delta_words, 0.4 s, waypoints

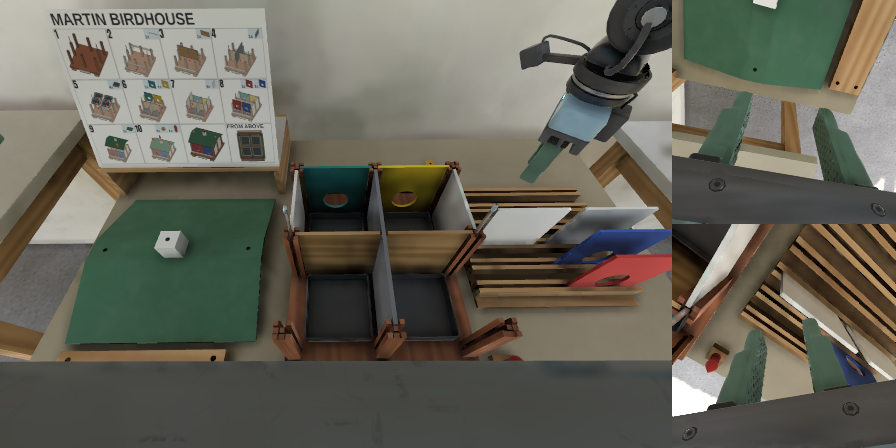R 306 309 319, -1 100 0, 61 0 79, 30. L -410 213 245, -1 100 -1, 2 -1 -100, 50. Base. Head 0 56. Camera 1316, 0 83 57, 100 0 0

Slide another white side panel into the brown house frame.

R right 31 down 1 ccw 25 L right 0 B500500500
